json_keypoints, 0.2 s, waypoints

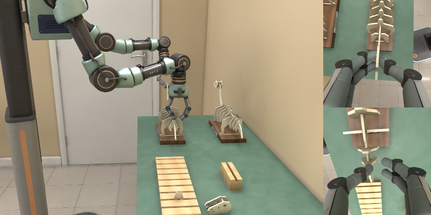R 505 -257 141, 0 0 -100, 94 -35 0, 14, tips 0 -16 145, 12 16 147, -12 16 146. L 600 57 200, -11 -49 -87, -94 33 -6, 0, tips 0 9 144, 12 -7 146, -12 -6 146. Base. Camera -60 -1332 568, 39 87 -30, 91 -41 1
{"right": {"points": [505.1, -256.7, 260.9, 489.1, -250.7, 140.9, 521.4, -262.7, 140.9], "thumb": [0.0, -15.9, 145.0], "index": [11.5, 15.9, 146.6], "middle": [-11.5, 15.5, 146.4]}, "left": {"points": [613.6, 115.4, 303.5, 590.5, 60.3, 199.0, 609.4, 53.8, 200.1], "thumb": [0.0, 8.7, 144.5], "index": [11.5, -6.6, 146.2], "middle": [-11.5, -6.5, 146.1]}, "base": [0.0, 0.0, 0.000]}

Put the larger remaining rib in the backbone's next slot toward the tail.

{"right": {"points": [504.4, -256.9, 259.0, 487.7, -250.6, 138.9, 521.4, -263.2, 139.0], "thumb": [0.0, -17.6, 145.9], "index": [11.5, 16.4, 146.4], "middle": [-11.5, 15.4, 146.4]}, "left": {"points": [614.0, 115.4, 303.1, 590.8, 60.4, 198.5, 609.6, 53.9, 199.7], "thumb": [0.0, -10.6, 134.8], "index": [11.5, 7.9, 138.7], "middle": [-11.5, 8.4, 139.1]}, "base": [0.2, 0.0, 0.000]}
